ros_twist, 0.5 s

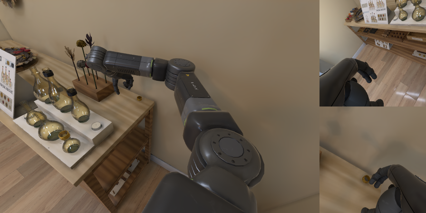R 527 -466 926, 0 0 -100, -7 -100 0, 52, tips 15 13 125, 24 80 125, 6 80 125, -10 40 66, -21 39 59. L 421 361 1078, 0 -1 -100, -92 38 0, 44, tips 15 -17 124, 24 -77 125, 6 -76 125, -10 -40 66, -21 -39 59. Base. Head -57 40. Camera 81 -72 1337, 36 -65 -67, -84 -54 7

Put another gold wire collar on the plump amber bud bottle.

right_twist: {linear: {x: -0.021, y: -0.109, z: -0.067}, angular: {x: 0.00, y: 0.00, z: -0.70}}
right_gripper: {position: 0.052}
right_thumb: {thumb_x: 0.000, thumb_y: 0.000, thumb_z: 0.000}
right_index: {index_x: 0.000, index_y: 0.000, index_z: 0.000}
right_middle: {middle_x: 0.000, middle_y: 0.000, middle_z: 0.000}
right_ring: {ring_x: 0.000, ring_y: 0.000, ring_z: 0.000}
right_little: {little_x: 0.000, little_y: 0.000, little_z: 0.000}
left_twist: {linear: {x: 0.000, y: 0.000, z: 0.000}, angular: {x: 0.00, y: 0.00, z: 0.00}}
left_gripper: {position: 0.044}
left_thumb: {thumb_x: 0.000, thumb_y: 0.000, thumb_z: 0.000}
left_index: {index_x: 0.000, index_y: 0.000, index_z: 0.000}
left_middle: {middle_x: 0.000, middle_y: 0.000, middle_z: 0.000}
left_ring: {ring_x: 0.000, ring_y: 0.000, ring_z: 0.000}
left_little: {little_x: 0.000, little_y: 0.000, little_z: 0.000}
cmd_vel: {linear: {x: 0.000, y: 0.000}, angular: {z: 0.000}}
head: {pan: 0.00, tilt: 0.00}
